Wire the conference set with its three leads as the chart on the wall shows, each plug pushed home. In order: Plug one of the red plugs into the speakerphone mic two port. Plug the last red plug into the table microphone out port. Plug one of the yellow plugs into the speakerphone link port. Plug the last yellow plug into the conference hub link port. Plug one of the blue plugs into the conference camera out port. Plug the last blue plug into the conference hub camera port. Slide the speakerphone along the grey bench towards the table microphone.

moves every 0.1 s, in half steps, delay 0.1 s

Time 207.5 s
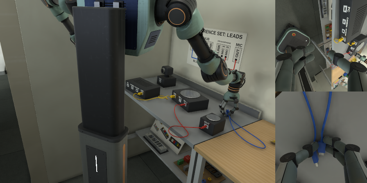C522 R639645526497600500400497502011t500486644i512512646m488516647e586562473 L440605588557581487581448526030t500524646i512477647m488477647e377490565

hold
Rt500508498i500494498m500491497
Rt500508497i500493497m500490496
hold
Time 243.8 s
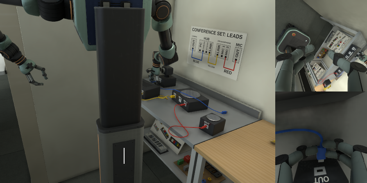C522 R536642642494599514453485587009t500486628i512510629m488514630e547567556 L361605540549581531539448576030t500524646i512477647m488477647e332490479

R528498507
R520498504
R512498503
R510498502
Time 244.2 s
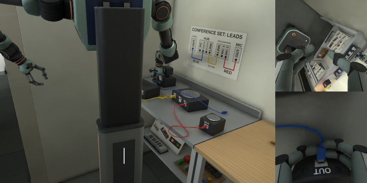C522 R541642644495599511452488587009t500486628i512510629m488514630e548564560 L361605540549581531539448576030t500524646i512477647m488477647e332490479

R512498503
hold
hold
hold
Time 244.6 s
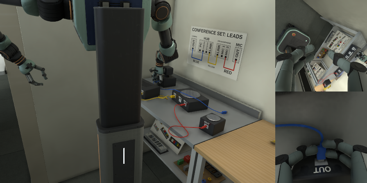C522 R542642644495599511452488587009t500486629i512510629m488514630e548564560 L360605540549581531539448576030t500524646i512477647m488477647e332490479

R501498497
R493498494
R485500492
R480500490
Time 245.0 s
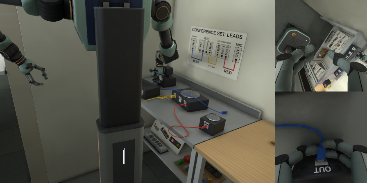C522 R541642644495599511452488587009t500486629i512510629m488514630e548564560 L361605540549581531539448576030t500524646i512477647m488477647e332490479

R485498492
hold
hold
hold
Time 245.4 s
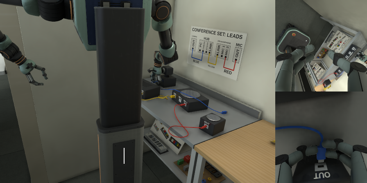C522 R538642642495599511452488587009t500486629i512510629m488514630e547565558 L361605540549581531539448576030t500524646i512477647m488477647e332490479

R512500501
R520502506497498499500
R519502507
R513500505
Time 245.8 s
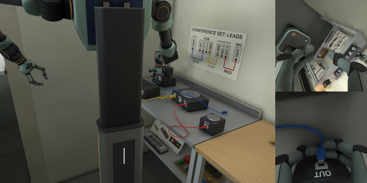C522 R540642643495599510451489587009t500486629i512510629m488514630e547564560 L361605540549581531539448576030t500524646i512477647m488477647e332490479

R512498503
R515498504502500499500
hold
hold
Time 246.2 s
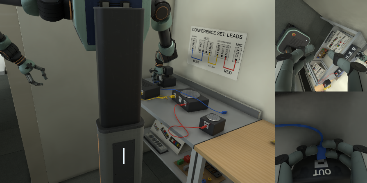C522 R541643644495599510451489586009t500486629i512510629m488514630e547564561 L360605540549581531539448576030t500524646i512477647m488477647e332490479

hold
R504498500
R495498494
R484498490
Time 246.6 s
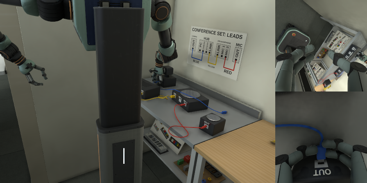C522 R541643644495599510451489586009t500486629i512510629m488514630e547564561 L360605540549581531539448576030t500524646i512477647m488477647e332490479

R479498488
hold
R495498494
hold
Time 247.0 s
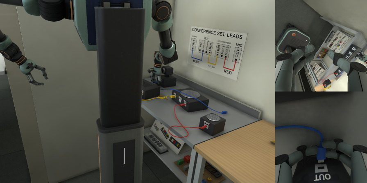C522 R538643642495599510451489586009t500486629i512510629m488514630e547565559 L361605540549581531539448576030t500524646i512477647m488477647e332490479

hold
hold
R511494506503500501500
R519490509
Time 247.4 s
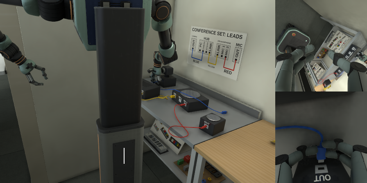C522 R538643642495599510451489586009t500486629i512510629m488514630e546566559 L361605540549581531539448576030t500524646i512477647m488477647e332490479

R519492509503500501500
R515496504
R512498503
R511498504
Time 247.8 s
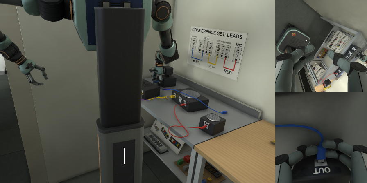C522 R541642644495599512451487586009t500486629i512510629m488514630e548564559 L361605540549581531539448576030t500524646i512477647m488477647e332490479

R511494504
R512492503
hold
hold
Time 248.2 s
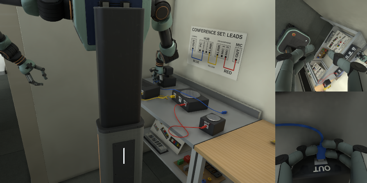C522 R542641644494599512451487586009t500486629i512510629m488514630e548564560 L360605540549581531539448576030t500524646i512477647m488477647e332490479

hold
hold
hold
hold
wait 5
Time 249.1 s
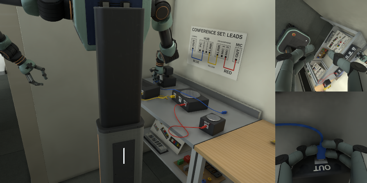C522 R542641644494599512451487586009t500486629i512509629m488514630e549564560 L361605540549581531539448576030t500524646i512477647m488477647e332490479

R513496505500502500500
R516496506503502501500
R519496507513502505500
R518496505519500507500
R517498503499500498500
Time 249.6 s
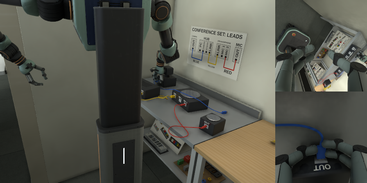C522 R543641645493599516452483586009t500486629i512509629m488514630e550564559 L360605540549581531539448576030t500524646i512477647m488477647e332490479

R518498505472500487500
R514496507472500487500
R511496504496500497500
R512498501513500505500t500514491i500489496m500488494
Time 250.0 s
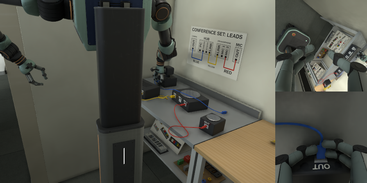C522 R545641645497600505451494587009t500486629i512509629m488514630e546561566 L361605540549581531539448576030t500524646i512477647m488477647e332490479

R513496499513500505500
hold
hold
R508498503
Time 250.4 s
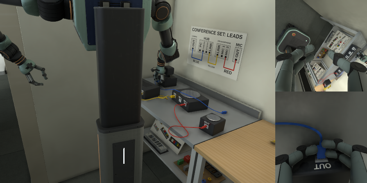C522 R545641645494599512452486587009t500486629i512509629m488514631e549563561 L361605540549581531539448576030t500524646i512477647m488477647e332490479

R508498503500502500500
R511496504500506500500
R513496505505504502500
R514498502519498509500
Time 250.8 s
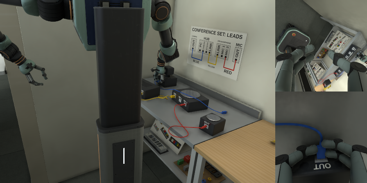C522 R545641646494599512453487588009t500486629i512509630m488514631e549563561 L360605540549581531539448576030t500524646i512477647m488477647e332490479

R513498500525494510500t500515491i500489494m500487493
R513496499516494506500
R510498502499498498500
R509498505480506490500
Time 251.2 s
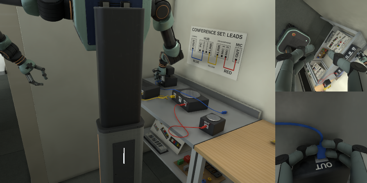C522 R546641646489596524452474584009t500486629i512509630m488514631e555564555 L361605540549581531539448576030t500524646i512477647m488477647e332490479

R508498507466512485500
R508498507463512482500
R506496504474510488500
R510496502491506495500
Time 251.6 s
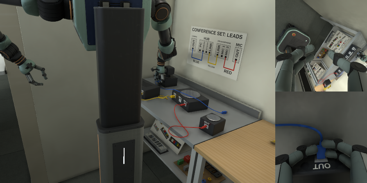C522 R546641646498600504456496590009t500486630i512509630m488514631e545559568 L360605540549581531539448576030t500524646i512477647m488477647e332490479

R512498501511498504500
R513498499525492510500
R512498497521492508500
hold
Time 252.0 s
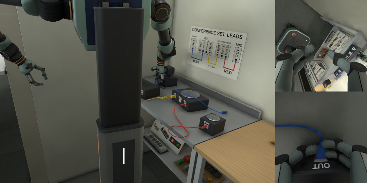C522 R546641646496600509456491589009t500485630i512509630m488514631e547561565 L361605540549581531539448576030t500524646i512477647m488477647e332490479

hold
hold
hold
R512496501500498500500
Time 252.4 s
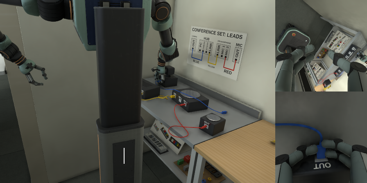C522 R546641646495599512455487588009t500486630i512509630m488514631e549562563 L360605540549581531539448576030t500524646i512477647m488477647e332490479

R514498502503496501500
R516498501516492506500
R513498500525492510500
R513498500519492509500
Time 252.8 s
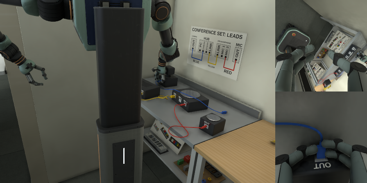C522 R547641647493598516452483586009t500486630i512509630m488514631e551562560 L360605540549581531539448576030t500524646i512477647m488477647e332490479

hold
R512498503489502494500
R509498505472510487500
R507498506463512482500
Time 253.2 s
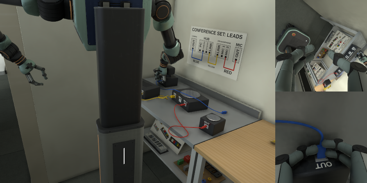C522 R547641647490597520451477584009t500486629i512509630m488514632e553563558 L361605540549581531539448576030t500524646i512477647m488477647e332490479

R506498504468510484500
R508498503482508491500
R510498502499504498500
R512500501517496508500
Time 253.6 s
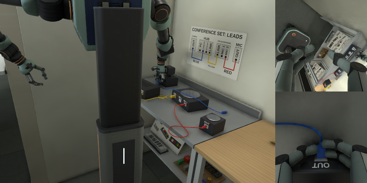C522 R547641647500600500456500590009t500485630i512509630m488514631e543556572 L360605540549581531539448576030t500524646i512477647m488477647e332490480

R513500499525490510500
R511498499
hold
R508498503502500499500
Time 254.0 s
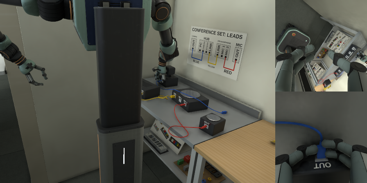C522 R548641647495599512453487587009t500486630i512509630m488514631e549561564 L361605540549581531539448576030t500524646i512477647m488477647e332490479

hold
hold
R504498500t500514491i500490495
R502498499t500506495i500498497m500494496
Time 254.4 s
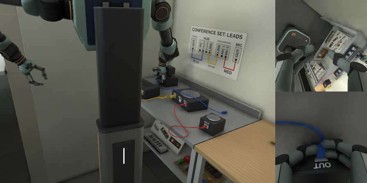C522 R548641647495599512453487587009t500486630i512509630m488514631e549561563 L360605540549581531539448576030t500524646i512477647m488477647e332490479

Rt500496498i500508500m500504499
R502498499t500491500i500512500m500509499
Rt500490501i500515502m500509500
R501498497i500512501
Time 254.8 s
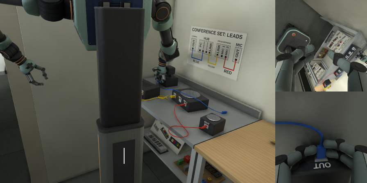C522 R548641647495599512453487587017t500482629i512514629m488518630e549561563 L361605540549581531539448576030t500524646i512477647m488477647e332490479

Rt500497500i500505501m500502500
Ri500500501
Ri500498500
Rt500501500
hold
